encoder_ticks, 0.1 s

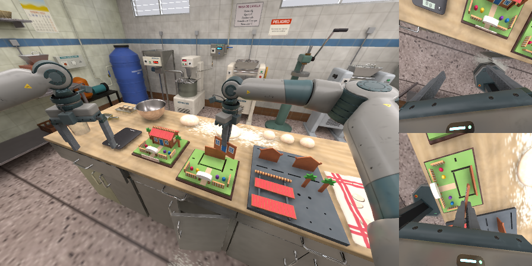R joints 105 34 -99 97 -78 88 21, 624 -173 189, 0 0 -100, 65 -76 0, 6. L joints 105 57 -89 102 -79 102 -133, 575 366 252, 0 0 -100, 0 -100 0, 128. Torso joints 751. Base. Camera 144 -7 593, 81 -7 -58, -9 -100 0
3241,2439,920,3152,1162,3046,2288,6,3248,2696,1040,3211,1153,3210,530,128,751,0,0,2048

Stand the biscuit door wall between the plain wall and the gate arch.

3212,2396,924,3149,1141,3031,2192,0,3248,2696,1040,3211,1153,3210,529,128,751,0,0,2048
